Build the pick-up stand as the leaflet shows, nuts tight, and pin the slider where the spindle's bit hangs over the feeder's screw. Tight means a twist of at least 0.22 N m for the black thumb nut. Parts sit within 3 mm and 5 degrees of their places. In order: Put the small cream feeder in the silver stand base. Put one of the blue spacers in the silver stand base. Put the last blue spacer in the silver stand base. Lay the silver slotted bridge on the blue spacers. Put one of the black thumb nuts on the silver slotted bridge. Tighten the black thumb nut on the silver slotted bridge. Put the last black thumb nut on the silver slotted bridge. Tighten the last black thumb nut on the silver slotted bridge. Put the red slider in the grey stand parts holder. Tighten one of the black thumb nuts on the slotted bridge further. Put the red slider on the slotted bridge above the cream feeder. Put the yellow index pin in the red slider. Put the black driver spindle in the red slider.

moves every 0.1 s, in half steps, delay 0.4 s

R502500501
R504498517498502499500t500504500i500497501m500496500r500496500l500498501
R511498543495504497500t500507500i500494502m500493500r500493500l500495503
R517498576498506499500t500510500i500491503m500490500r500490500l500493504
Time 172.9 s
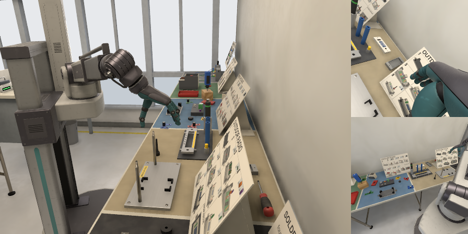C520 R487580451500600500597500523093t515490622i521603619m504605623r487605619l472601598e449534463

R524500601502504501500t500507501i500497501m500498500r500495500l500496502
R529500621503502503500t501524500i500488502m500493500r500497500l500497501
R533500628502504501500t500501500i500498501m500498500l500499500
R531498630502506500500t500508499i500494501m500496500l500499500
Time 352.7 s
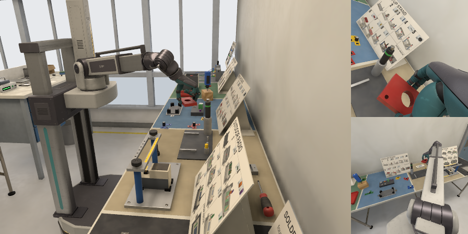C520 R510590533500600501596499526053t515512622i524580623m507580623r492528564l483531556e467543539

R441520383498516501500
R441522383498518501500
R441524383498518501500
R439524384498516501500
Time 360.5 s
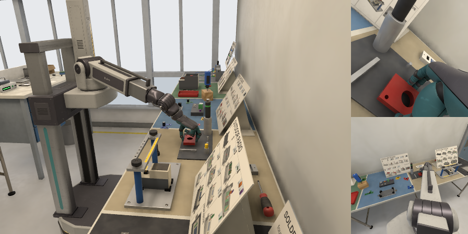C520 R518644552501600499599499488052t515512622i524580623m506580623r492529564l483531556e470588567

R502500499
hold
hold
hold
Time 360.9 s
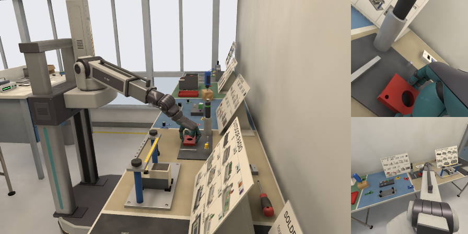C520 R517644552501600499599499488052t515512622i524580623m506580623r492529564l483531556e470588567

Rt501511499i499494500m500494499r500500499
Rt501500500i500501500m500499500r500500501l500500501
Rt500499500m500501500r499500500l500500499
Rr500500499l500500499
Rt500499500i500501500m500501500r500500499l501500500
Rm500501500l500500501
Rt500495500i500505500m500505500r500500501
Rt500493499i500507500m500508500r500501507l500499505
Rt500496500r500501506l500500507
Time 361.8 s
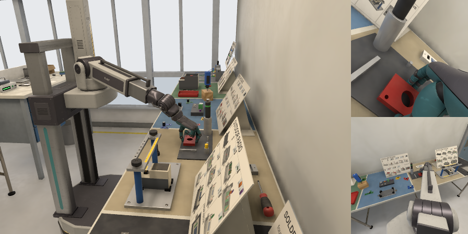C520 R518644552501600499599499488057t516510623i524582623m506582623r492529564l483531555e470588567

Rt499500500l500501510
R500488500t499500500i499502500m500502500r499502507l499502510
R500466500t500497499i499504499m500504499r499501503
R495446489i500503499m500503499r499501503
R481434470500498500500t500498500r500500502
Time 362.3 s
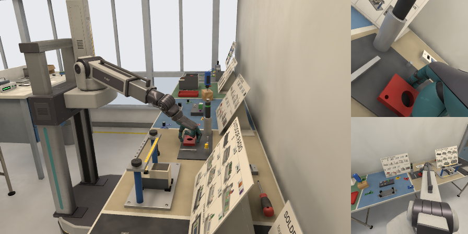C520 R518644552501600499599499488070t515505622i524589623m506590623r492530571l483531563e470588567

R463432448502496499500l501501502
R448434427502494499500r500500502
R440438415501492502500r500500501
R439442411501492502500
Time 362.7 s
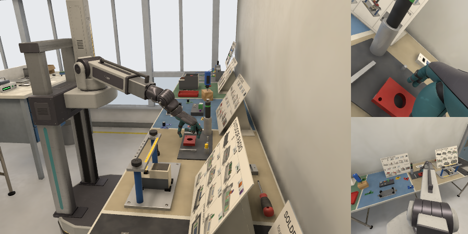C520 R515632548501600499599499489076t515502622i524592622m506593622r491531577l481532569e468580565

R439442411501494502500
R438442409500494500500
R436442410498492501500
R437442412500492503500
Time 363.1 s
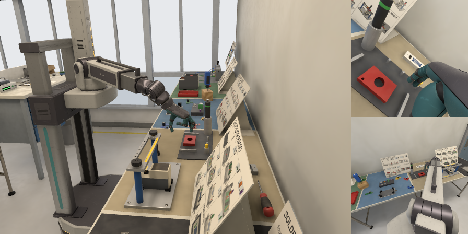C520 R503620533501600500600499494076t515502622i524593622m506593622r492531578l482532570e458569549

R439440411501494502500
R441442414501494502500
R447450422501494502500
R457460440500496503500
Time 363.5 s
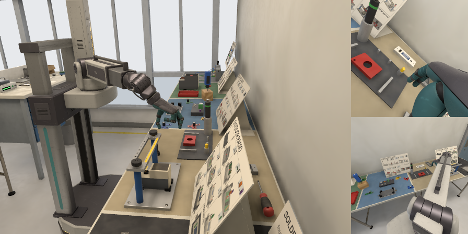C520 R490608515501600500600499499076t515502622i524593622m506593622r492531578l482532570e447559532

R472474461
R490488483500498500500
hold
R503500500
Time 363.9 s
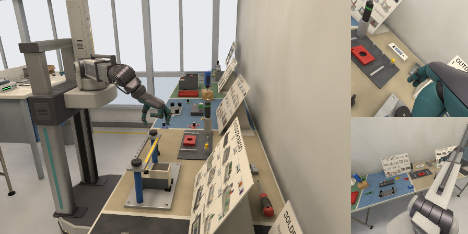C520 R478597499501600500600499503076t515502622i524593622m506593622r492531578l482532570e439549516

hold
hold
hold
R504502502
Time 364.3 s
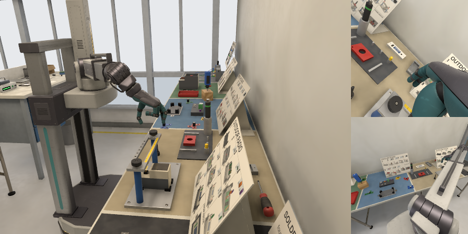C520 R476595496501600501600499504076t515502622i524593622m506593622r492531578l482532570e437548513

hold
R504500502
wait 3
Rt500499500i498502500m500495500
Rt500495500i496505499m499477496
Rt500491500i493508497m499460485
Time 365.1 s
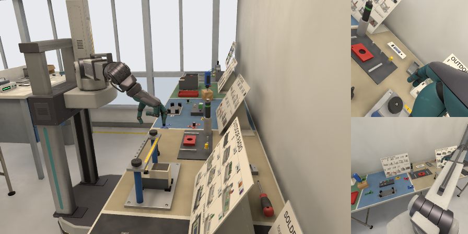C520 R477595496501600501600499504076t515502622i524593622m506593622r492531578l482532570e437548514

Rt501490500i494508497m500455471
Ri496506498m500471473
Rt500497500m501487485
Rt500499500m501495492
Rm501496494
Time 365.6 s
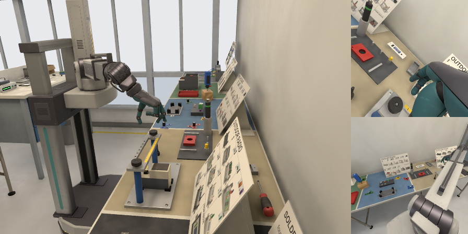C520 R477595496501600501600499504068t515493622i518601619m505552608r492531578l482532570e437548514

R503506500t500502500i500498501m500497495
R503530500498500501500t500505500i500495502
R503556500t500508500i499493502
R503558500500500503500t500510500i499491502
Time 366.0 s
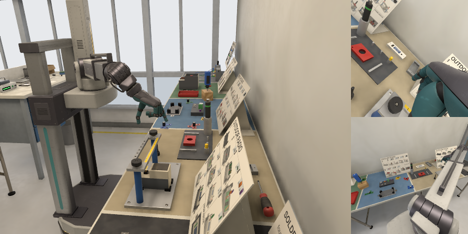C520 R477595496501600501600499504066t515490622i516604618m506538589r492531578l482532570e437548514

R503546500t500511500i500490502
R503524500t500511500i500491502
Rt500511500
Rt500509500i500494501
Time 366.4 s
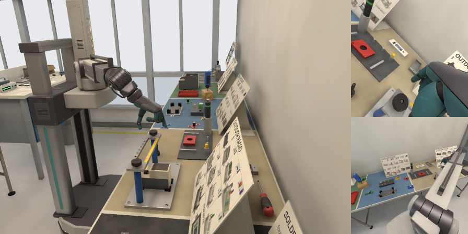C520 R477605496500600500600500504053t515499622i515596621m506536587r492531578l482532570e438556514

Rt500506500i500492501
Rt500504500i500490501
Rt500504500i500490500
Rt500505500
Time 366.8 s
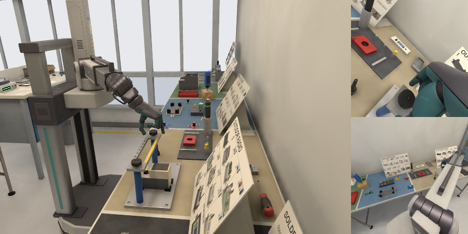C520 R477608496499600500600500504035t515512622i515587623m506536587r492531578l482532570e438558514

Rt500499500i500505500
Rt500507498i500495499m500500499r500500498l501500499
Rt500497500i500498500m501500500r500500499l500500501
Rt500499500i499500500m500500501l500500501
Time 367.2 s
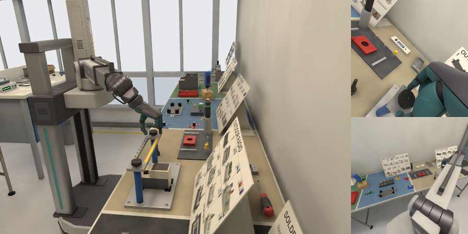C520 R477608496499600500600501504022t515518622i516574623m506536587r492531578l482532570e438558514

Rt500501500i499500500m500500501l500500501
Rt500507500i500495500
Rt500510500i500491500
Rt500511500
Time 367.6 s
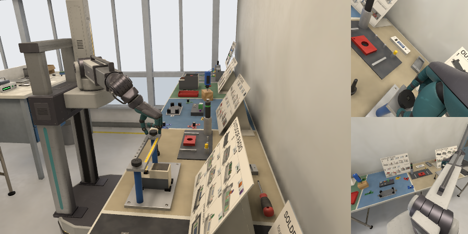C520 R477608496499600500600501504022t515518622i515574623m507536587r492531578l482532570e438558514

Rt500499500
Rt501507497i502489498m500499498r500500499l501500499
Rt502517494i503480496m500498496r500499496l502499496
Rt503524491i504474493m500498496
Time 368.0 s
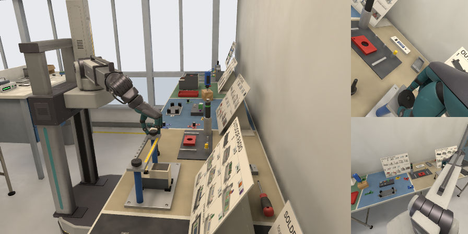C520 R477607496499600500600501504013t515525623i515569623m506536587r492531578l482532571e438558514

Rm500498496r500499496l502499496
Rt503524492i504475493m500498496r500499496l502499496
Rm500498496r500499496l501499496
Rm500499496r500499496l501499496
Rm501499496r500499496l501500497
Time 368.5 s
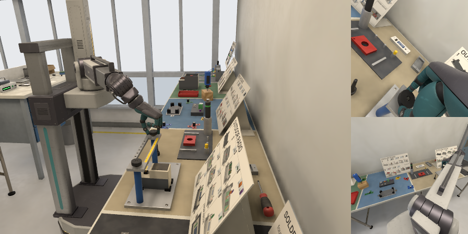C520 R477608496500600500600500504010t515525621i515567623m506534583r492531575l483531567e438558514

R501500502t503523492m501499496r500499496l501500497
Rm500499496r500499496
R501500502500502500500m500499496r500499496
R501500502500516500500m500500497r500500496l500501499
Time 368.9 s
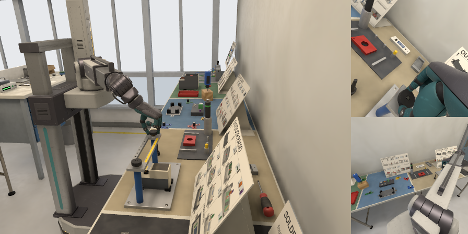C520 R477608496500600500600500504009t515526622i517567623m506532578r492529570l484530561e438558514

R501500502498530501500
R501500502498538501500t504523492m500501498l500501499
R503500500500538500500
R502500499500538500500t508523492i501474492m500501498r499500497
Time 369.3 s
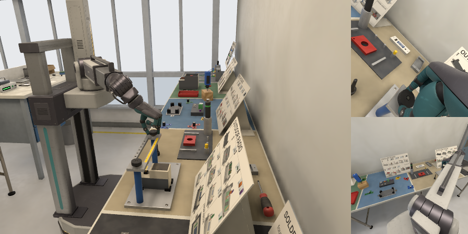C520 R477608496500600500600500502008t515526622i517567623m507531573r492528567l484530558e438558515

R502500499498538501500t511523492
R500500497498530501500
R501500502498520501500t513524491i504476493
R501500502498514501500
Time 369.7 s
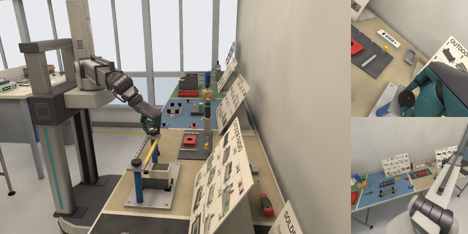C520 R477608496500600500597500476009t510526621i518567623m507532571r492528565l483531557e437558522

R501500502500514500500
R502500503500514500500
R502500503500514500500
R501500502500514500500
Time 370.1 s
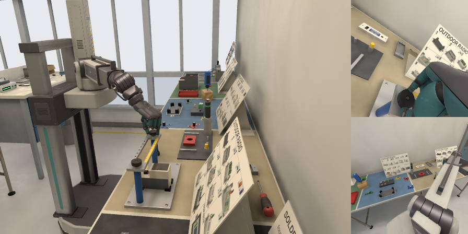C520 R477608496499600500591500458009t511526621i516566623m507533570r492528564l483531556e438558526

R501500502498514501500t512524491
R501498502498514501500
R501498502500514500500
R501500502500514500500
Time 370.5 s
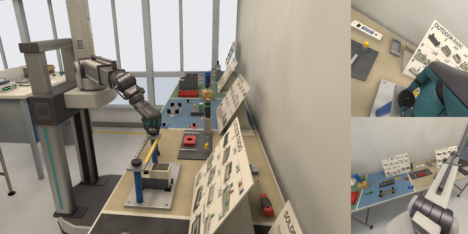C520 R477608496500600500587500450008t512526621i516566623m507533570r492528564l483531556e438558528

R501500502500514500500
R501500502500496500500t513524491
hold
hold
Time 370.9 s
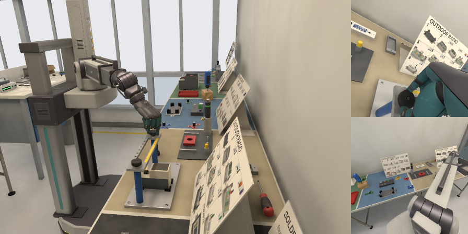C520 R477608496500600500582500443008t512526621i516566623m507533570r492528564l483531556e439558531

hold
hold
R501498502t507512497i500488498r500500499
R501494502t501500500i501500500r499500500l499500500
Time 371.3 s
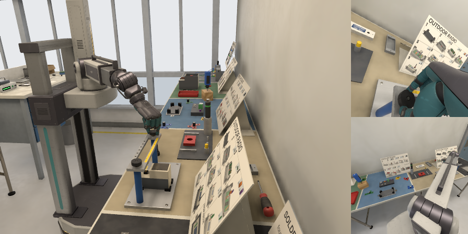C520 R477608496500600500583500444008t513526621i516566623m507533570r492528564l483531556e439558530

R503478500t500499500i501500500r499500500l499500500
R503458500i501500500r500500499l501500500
R503446500t499500500r501500500l501500500
R503444500t500497500i499504500m500500504r500500503l501500504
R503464500t501494500i499508500m500500507r500500503l500500505
Rt502492500i499510500m499502511r500502508l500501509
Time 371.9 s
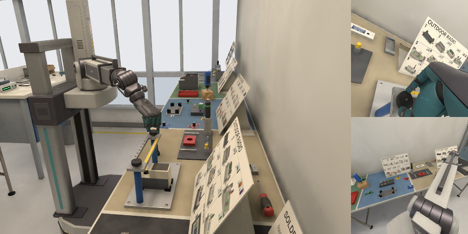C520 R477603496500600500582500443010t513525621i517567623m507533570r491528564l482531556e439555530

Rm499502507r500501506l500501506
Ri499504500m500501504l501500506
Rm500501503r499501503l500500505
Rm500501503r500501503l500501506 B500494500
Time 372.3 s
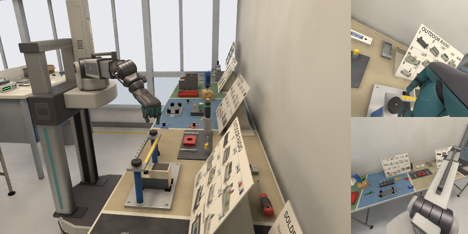C520 R477595496500600500582500443022t514518622i516576623m507533579r492529571l482531563e439548530

Rm500501503r500501503l500502504 B500483500
Rm500501503r500501502l500501502 B500470500
R500504493m500501503l500501501 B500459500
B500450501
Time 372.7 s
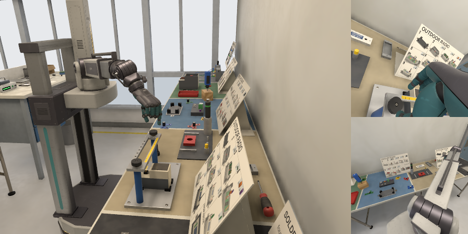C520 R477595495500600499582500443026t515516622i515579623m507535583r492531576l482531569e439548530

B500443501
B500439501
B500437500
B500439500
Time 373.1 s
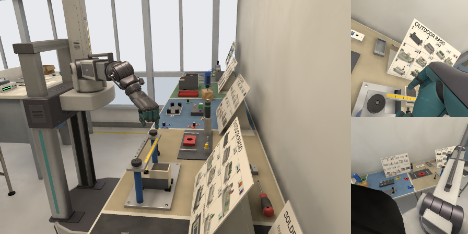C520 R474596477500600500582500443026t515516622i515579623m507536586r492531578l482532570e437548514

B500443501
B500450501
B500459500
B500470500
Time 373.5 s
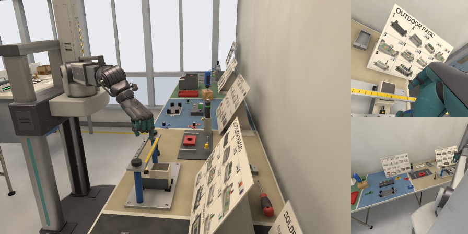C520 R471596454500600500582500443026t515516622i515579623m507536586r492531578l482532570e433548489

B500483500
hold
hold
hold
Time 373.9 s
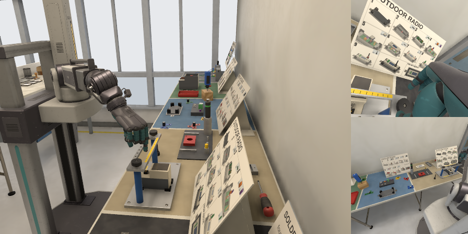C520 R469596437500600500583500444026t515516622i515579623m507536586r492531578l482532570e431548471

hold
hold
hold
hold
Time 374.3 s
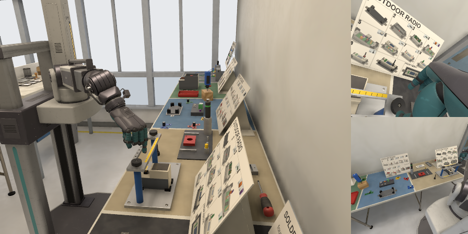C520 R469595436500600500583500444026t515516622i515579623m507536586r492531578l482532570e431548470

R502506499500480500500
R500514497500460500500
R499520496500444500500
R499524496500438500500
R498530494502438499500
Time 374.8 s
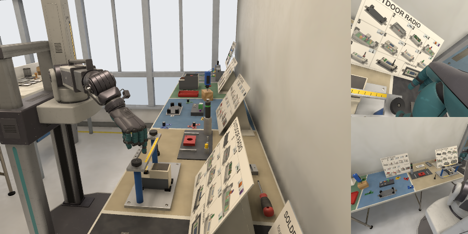C520 R469596436500600500583500445026t515516622i515579623m507536586r492531578l482532570e430549469

R499536496502444499500t500501500
R502536499501456502500t500502500i500498500
R503532500501472502500t501508499i501492500m500500498r500499497l501500498
R503520500500486500500t500502500i500498500m500501500r499500500l501500501
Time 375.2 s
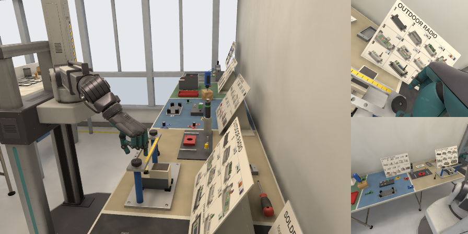C520 R468600435500600499598500482026t515516622i515579623m507536586r492531578l482532570e429553457

Rt500503501i500497500r500500501
Rt499504501i499496500r500500501
Rt500508500i500492499
Rt500511500i500493500
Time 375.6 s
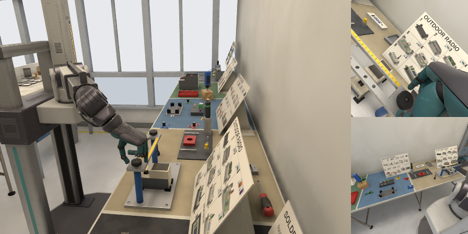C520 R468607435500600500600500510020t516520621i516575623m507536585r492531577l482532569e430558450

Rt500499500i500495500
Rt500506498i501494499m500499500r500500499l500500499
Rt501515495i502485497m500498496r500499496l501499497
Rt503524491i504477494l502499496
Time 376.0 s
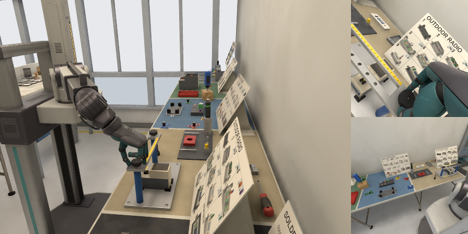C520 R468608434500600500599500510014t515524622i515569623m507537586r491531579l482532571e430558450

Rt502524491m500498496r500499496l502499496
Rt502524491i504476493m500498496r500499496l502500496
Rm500499496r500499496l501499496
Rm500499496r500499496l501499496
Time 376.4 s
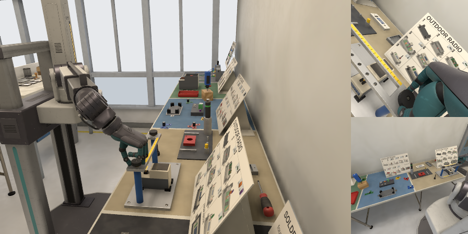C520 R468608434500600500599500510011t515525622i515567623m507535584r492531576l482531569e430558450

Rm500499496r500499496l501499496
Rm500499496r500499496
Rm500499496r500499496l500500498
R501500502501504502500m500499496r500499496
